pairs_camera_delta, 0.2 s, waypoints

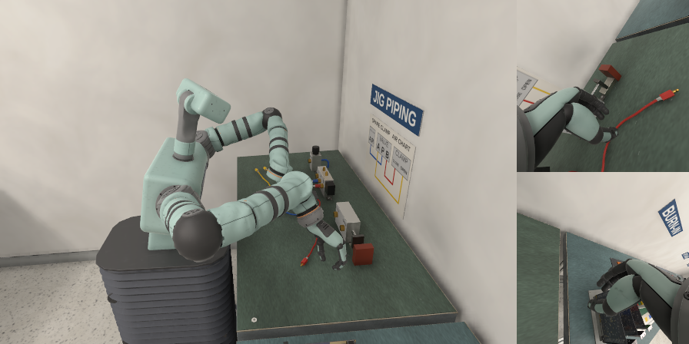R 179 222 812, 5 90 44, 75 26 -61, 25, tips 13 20 105, 17 58 105, 3 58 105. L 171 167 1161, 5 89 45, -96 -8 25, 25, tips 13 -20 104, 18 -58 105, 3 -58 106. Base. Camera 781, -5 -90 -44

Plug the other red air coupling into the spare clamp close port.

R: position x=+0 y=+0 z=+0 grip=-1 thumb thumb_x=+0 thumb_y=+0 thumb_z=+0 index index_x=+0 index_y=+0 index_z=+0 middle middle_x=+0 middle_y=+0 middle_z=+1 | L: position x=-7 y=+18 z=-42 rotation rx=+0.1 ry=+10.2 rz=+5.1 grip=+1 thumb thumb_x=+0 thumb_y=+0 thumb_z=+0 index index_x=+0 index_y=+0 index_z=+0 middle middle_x=+0 middle_y=-1 middle_z=+0 | base forward=+0 left=+0 turn_left=+0.0
